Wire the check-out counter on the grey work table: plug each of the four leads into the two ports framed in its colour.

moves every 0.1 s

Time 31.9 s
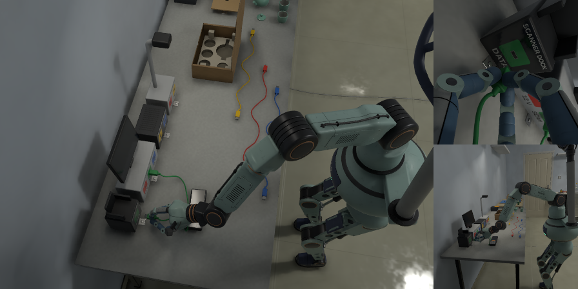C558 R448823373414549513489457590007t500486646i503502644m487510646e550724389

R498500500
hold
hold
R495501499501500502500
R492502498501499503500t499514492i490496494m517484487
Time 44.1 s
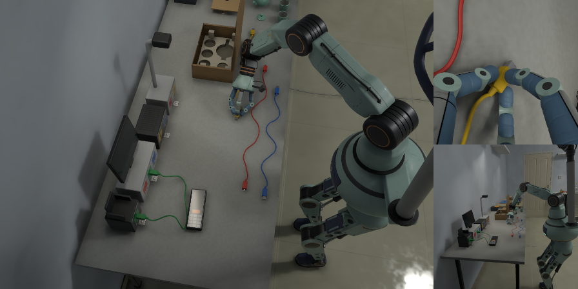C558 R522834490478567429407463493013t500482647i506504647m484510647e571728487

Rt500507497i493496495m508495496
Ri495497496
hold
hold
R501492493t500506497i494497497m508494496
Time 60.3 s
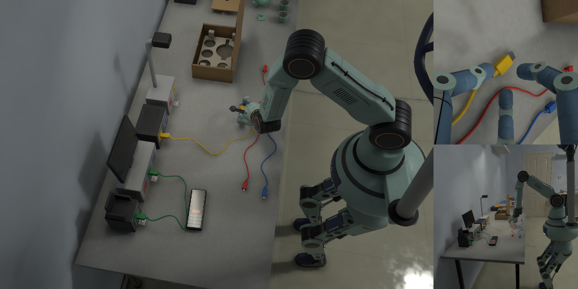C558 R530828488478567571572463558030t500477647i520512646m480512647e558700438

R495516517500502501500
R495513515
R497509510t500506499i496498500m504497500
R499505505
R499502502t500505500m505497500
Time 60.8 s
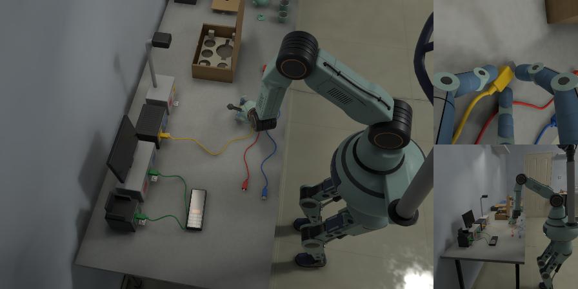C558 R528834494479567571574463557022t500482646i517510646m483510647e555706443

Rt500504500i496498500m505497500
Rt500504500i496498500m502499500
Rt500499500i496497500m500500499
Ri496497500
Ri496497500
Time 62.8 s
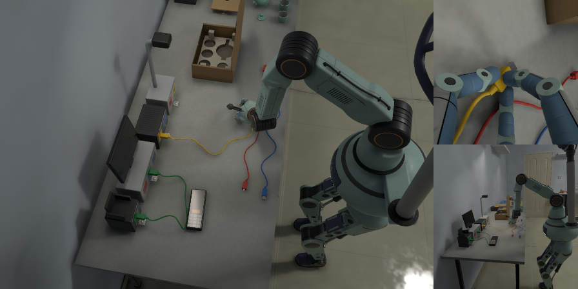C558 R528834495478567571574463557009t500484646i504503645m486509646e555706443

hold
R500490500t500512494i488493492m515490491
R497479501500499499500t500513493i487492491m516489489
R486472504502492500500t500509495i494496496m512491492
R475472508503484501500i495497497
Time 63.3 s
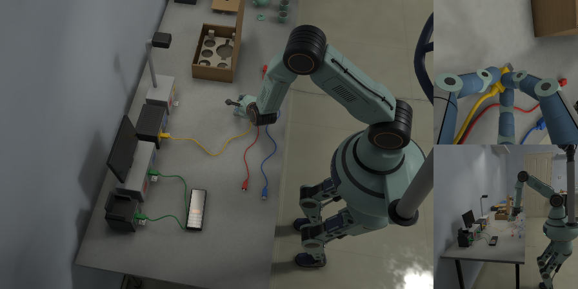C558 R525826495475566571571462560006t500485646i502501644m487509646e559700443

R466478510504478502500m511490493
R462485512504475502500t500511495m512490492
R460490512504474503500t500512495i492496496m514488491
R459492512504474504500t500514493i491495494m516487489
R460495512503474504500i490495494m517487489
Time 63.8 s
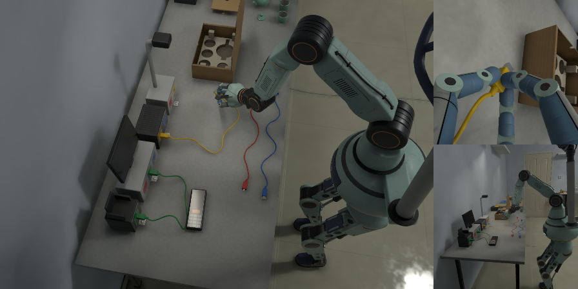C558 R502817502441558555537459583006t500485646i502501644m487509646e563698450

R459495513503473505500
R459498513502473505500i491495494
R458501513502473505500m517486488
R461507512501475505500
R464512510501477505500
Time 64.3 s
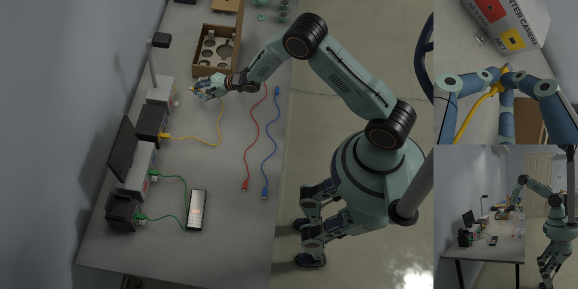C558 R479818507417551523499457590006t500485646i502501644m487509646e563708464

R472516508500485503500
R482516504500493501500
R491510501t500512494i495497497m514487490
R497504500t500511494i497498498m512487491
Rt500510495m511488492
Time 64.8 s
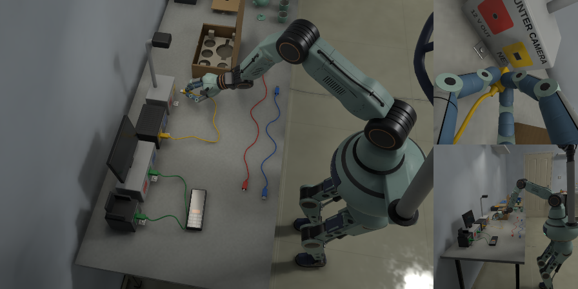C558 R472823509414549515490456589006t500485646i502501644m486509646e561718469

hold
Rt500511495m511488492
R499500500
R496500502
R492499504499499501500
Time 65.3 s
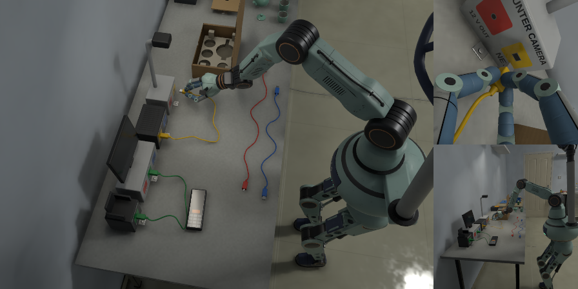C558 R471823509414549515490456589007t500484646i502501644m486508646e560719469

R490499504
R490500503
R492500502
R494500501t500512494i497499499m511487491
R495500501
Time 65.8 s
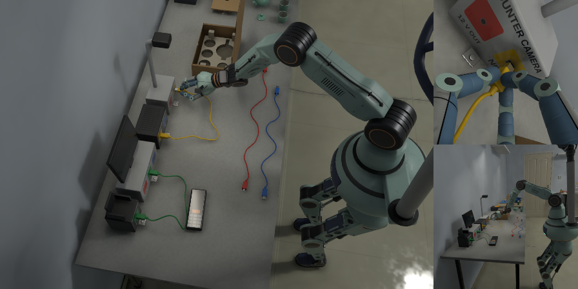C558 R467823511414549514490457590007t500484646i502501644m486508646e559722470

R495500501
R494500501
R494500501500499499500
R494500501t500513493m513487491
R493500502500499500500t499514493i496498498m515486490
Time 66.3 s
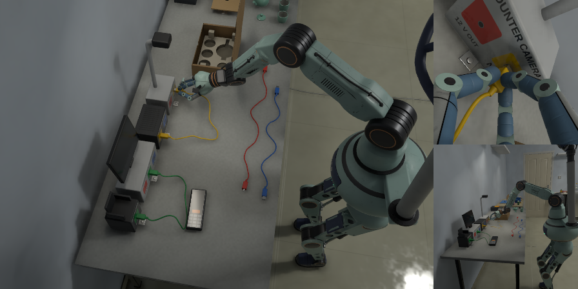C558 R465823511414550513489457590006t500484646i501501644m486508645e559723469

R493500502500499500500t499516491i495496496m516485488
R494500502500499500500i494496496m517485488
Rt499516491
Ri495497497
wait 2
R497501500t500508496i498498499m509492495
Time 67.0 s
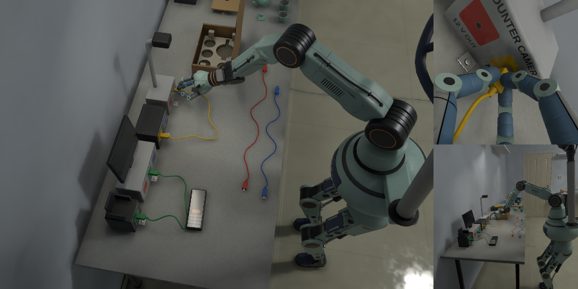C558 R464823511414550512487457589006t500485645i501501644m486507645e559723470

R499501500t500499500i499500500m501500500
Rt500498500i502501500m498501500
R499501500t500497500i504502500m497502500
R503502499500501500500
R509503499500502500500
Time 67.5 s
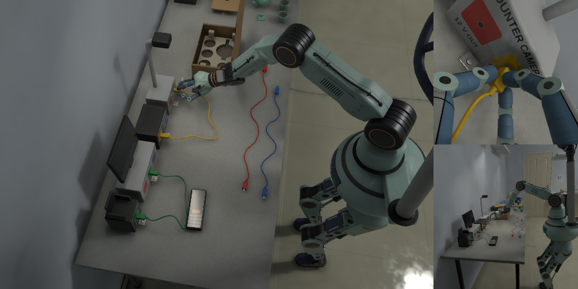C558 R465824511414550512488457590013t500481646i505502644m483509645e559723470

R512503498500502500500i506504501
R511503499500502500500t500501500i509505501m502499500
R506503499i508505501
Ri507504502m501500501
R500500500t500499501i505503502
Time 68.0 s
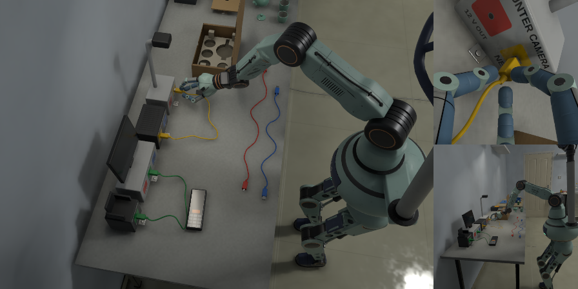C558 R468825510414550514490457590019t500481646i514508646m484509646e559722470

Rm499501501
Rt500503501i497499501m504498501
R499501499t500505500m504498500
Rt500505500i495498500m505497500
Rt500505500i495497500m505497500
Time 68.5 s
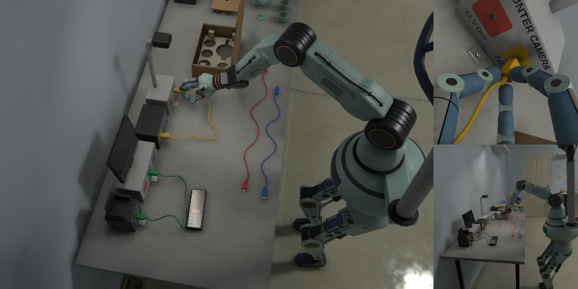C558 R468825510415550514490457590014t500485647i512508647m487508647e559722470

Rt500505500i495497500m505497500
Rt500505500i495497500m505497500
Rt500506499i499499499m500500499
R499500500t500506499
hold
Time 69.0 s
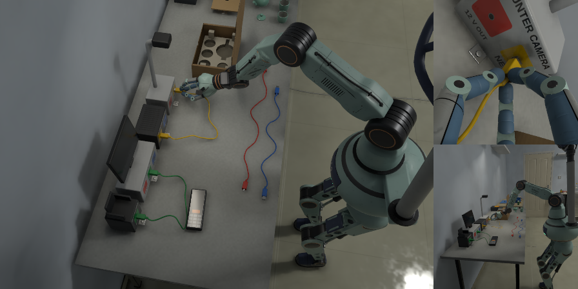C558 R468825510415550514490457590008t500490647i510506647m488507647e559722470

Rt500505497i491494496m510494496
Rt500506496i490494495m511493495
R497499500
R495498500
R492497500
R489497500t500506497i492496496
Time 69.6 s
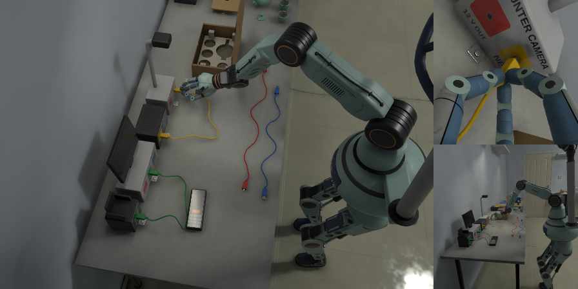C558 R468824510415550515490457590005t500490647i508504646m488505647e559722469

R488497500
R487498501
R487499502i493496496m513496494
R490499501t500508497i492496496m514495494
Rt500509496i491495495m515494493
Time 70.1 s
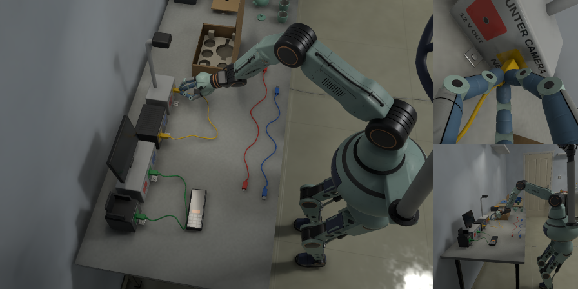C558 R466824510415551514490458590005t500489647i506503646m487505648e559722469

Rt500510495i490495494m517494492
R489500501t500511495i489494493m518493491
Rt500512494i488493492m519492490
R490500501
R492500500t500507496i493496495m514495493
R495500499t500498499i503502499m504501497
R497499499t500491500i510506501m497505499
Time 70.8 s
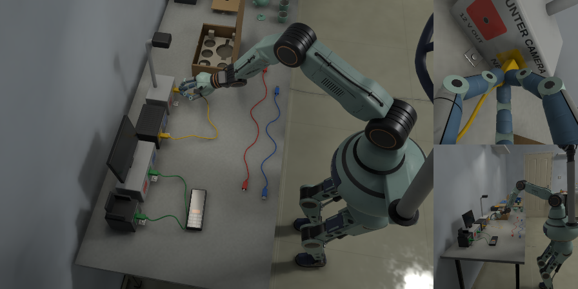C558 R466824510415551514490457590005t500489646i506503645m487505648e559722469

R500498499t500494501i509505502m499504499
R509494497t500487501i512507501m493508499
R520490496500501501500t500493500m494507499
R534487493500505500500i505503500m495503500
R545486488500510499500m498500501
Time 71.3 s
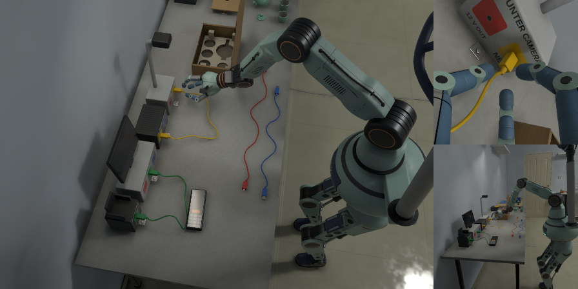C558 R474820509415550517493457590030t500477646i520511646m480513646e562715468

R550488485499517498500
R551492484499523497500t500501500m501499500
R553495483499526496500
R554496482498527496500
R553497484498527496500
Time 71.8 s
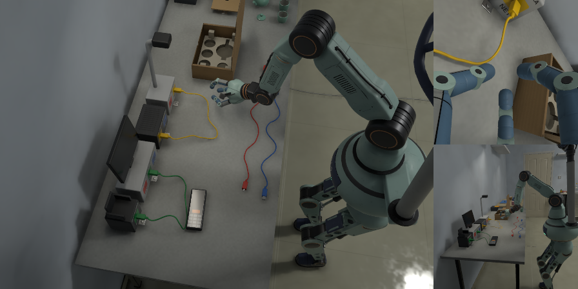C558 R503816501431554547527459587030t500477646i520511646m480511647e566698455

R554497486498527497500
R553498490497526497500
R555499496497527497500
R552502508497527498500
R549505520497528498500
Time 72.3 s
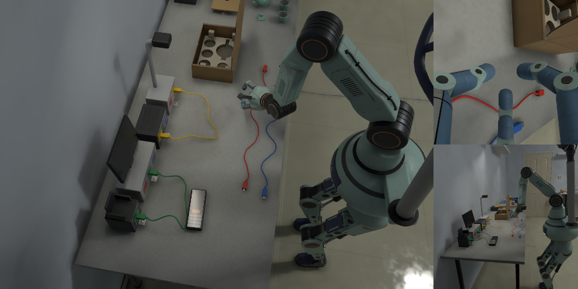C558 R533815499463560571564461567030t500478646i520511646m480511647e568692446

R539506533497527498500
R530508543497527498500
R519509549496527499500
R511509553496526500500
R507511553497523500500
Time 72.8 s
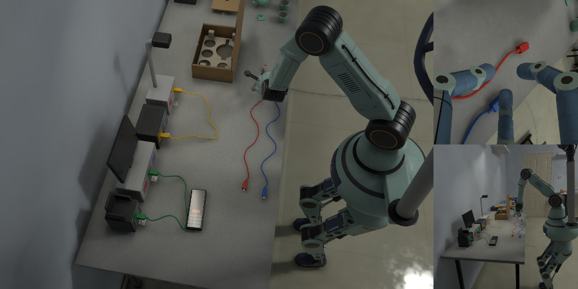C558 R549819522501566575587463532030t500478646i520511646m480511647e569696456

R505514550498518500500
R504515536499510500500
R503513523500504500500
R502507511
hold
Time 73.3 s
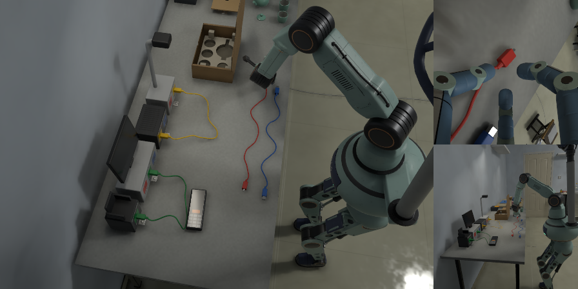C558 R551826539514567573592463516030t500478646i520511646m480511647e568705467

R500500500
hold
R500501501
R501504507
R503509514
R504513519
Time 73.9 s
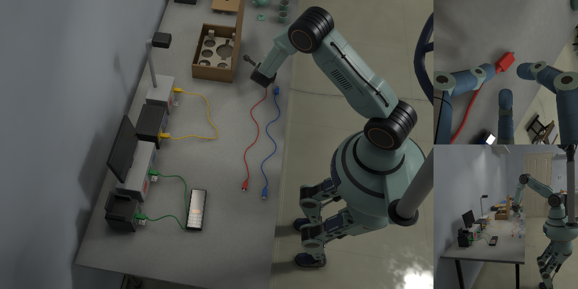C558 R552828542514567573591463516030t500478646i520511646m480511647e568707469

R504514520
R504513517
R502510511t500504500i496498500m504498500
R501505506
R501502502t500504500i496498500m504498500
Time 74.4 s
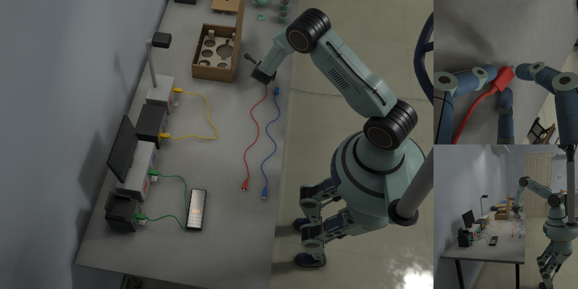C558 R554834550514567573592463516024t500481646i518510647m482510647e568713475

Rt500504500i496498500m504497500
Rt500504500i496498500m504497500
Rt500499500i496498500m500499500
Ri496497500m500500499
Ri496497500
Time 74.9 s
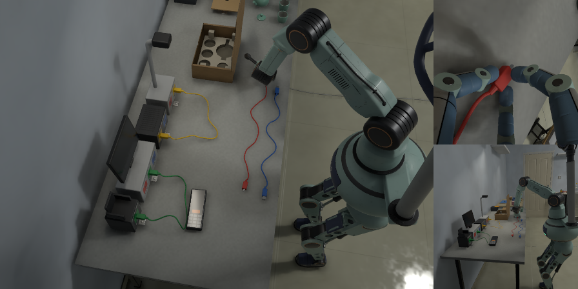C558 R554834550514567573592463516018t500482646i513507647m484509647e568713475

Ri496497500
Ri495497500
Ri495498500
Ri495497500
Rt500501500i498499499m502499500
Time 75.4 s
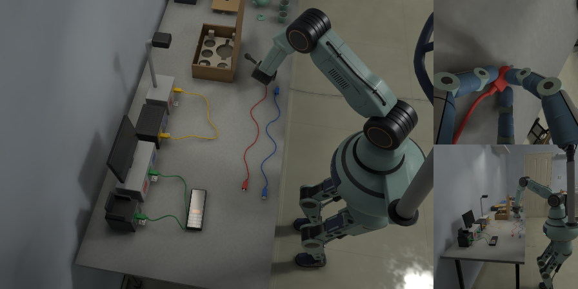C558 R554834550514567573592463516014t500482646i507504647m484509646e568713475

Rt500504498i495497496m506496497
Rt500503499i496498497m505497498
Rt500504498i495497497m506496497
Rt500505498i495497497m506496497
hold
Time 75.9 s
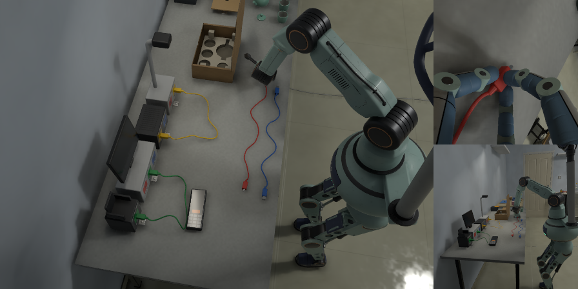C558 R554834550514567573592463516010t500483646i505503646m486509646e568713475

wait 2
Rm506496497
hold
Rt500505498i495497497m507495496
Rt500506498i494496496m508494496
R500499500t500508497i491495494m511493494
R499491500t500512494i486492490m516490490
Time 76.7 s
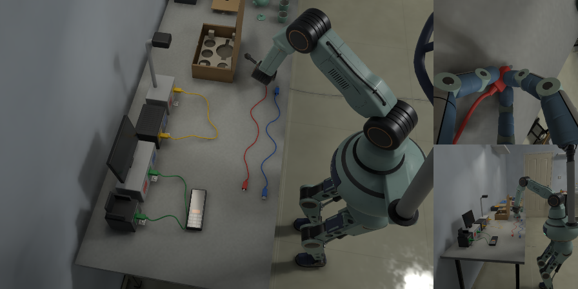C558 R554834550514567573592463516009t500484646i504502645m486509646e568713475

R499481497t500513494m516489490
R496474484501497500500t500514493i489494493m517488489
R492474470501493500500i491495494
R489481458502486499500
R488489451503480499500m517487489
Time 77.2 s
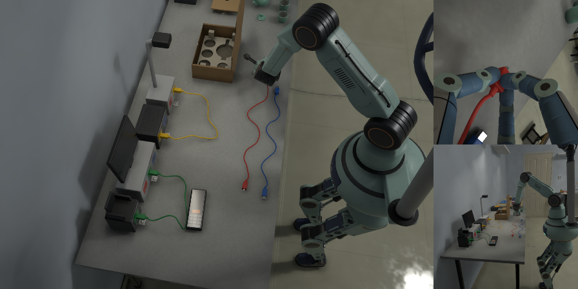C558 R551823541508566575590463523005t500484645i501501643m487509645e570701466

R487496448503477500500
R486499447503476501500
R483500449503477501500i492495495m516487489
R478500451503476501500
R470500457503476501500
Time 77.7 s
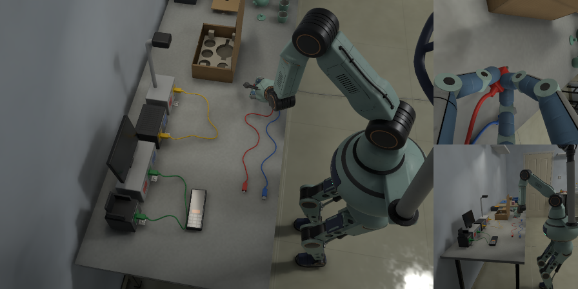C558 R542821513475561575573460556005t500484646i501501643m487509646e567697454

R462501464503476501500
R455501474502476502500m516486489
R450501484502476502500i493496496
R447501491502475502500
R446501494502475503500t500514492m516485488
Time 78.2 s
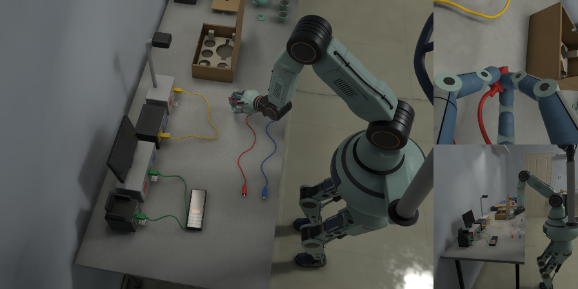C558 R515821496440556557539458582005t500484646i501500644m487508646e563700452

R446500496502475503500
R447501497502476503500
R445501498502476504500
R445502500501476504500
R448503502501480503500i494497497m516484488
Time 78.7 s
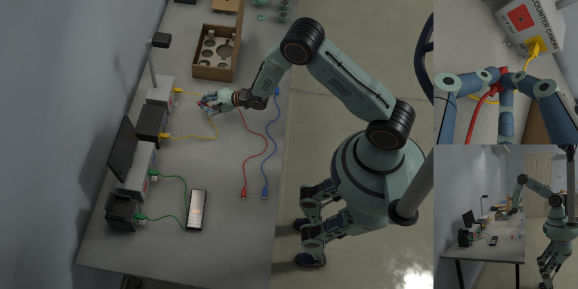C558 R485821492418550526502457590005t500484645i501500644m487508646e560708458

R455504504501487502500
R464504505500492501500
R475503506
R486501505
Rt499515492i495498497m516484487
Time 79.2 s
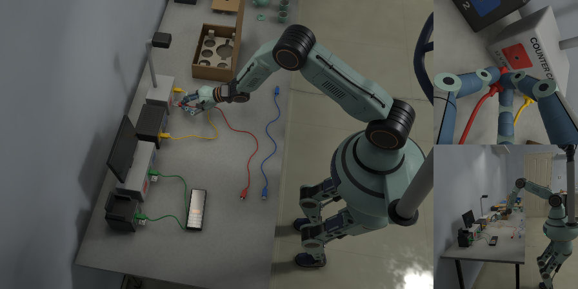C558 R468823493414549515490457590005t500484645i501500644m487508646e557716461

hold
hold
hold
R500500501t499516492i496498498m516483487
R500501502
hold
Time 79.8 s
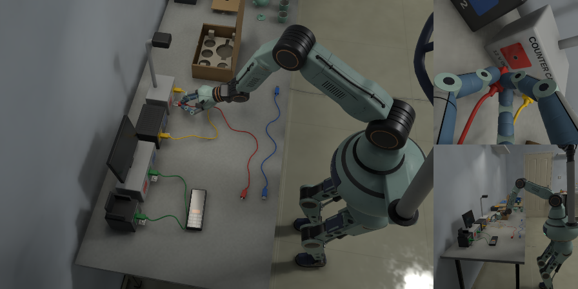C558 R468823494414549515491456590005t500484645i501500644m487508646e557716461

hold
hold
R496498501500500501500
R493497502500501503500
R492499502500501503500
R492500501500501502500
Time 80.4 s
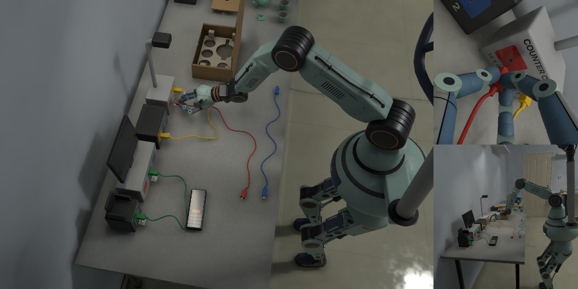C558 R466823495413546516493456590005t500484646i501500644m487508646e556718461

R493499501
R494500501
R495500501
R495500500
R495500500500499501500
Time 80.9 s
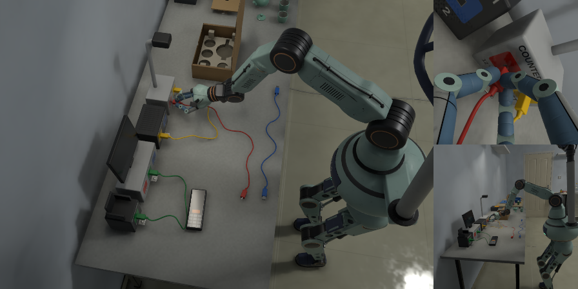C558 R462822495412546516494456590005t500484646i501500644m487508646e555719461

R495500501
R494500502500499500500
R494500501500499499500t499516491i497499498m516483487
R494500501
R493500501500499500500
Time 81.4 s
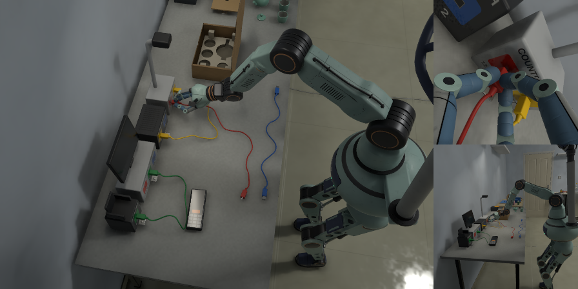C558 R461823495412546515492457590005t500484645i500500643m486507645e555720461

hold
hold
R494500501
R493500501500499501500
R492501501
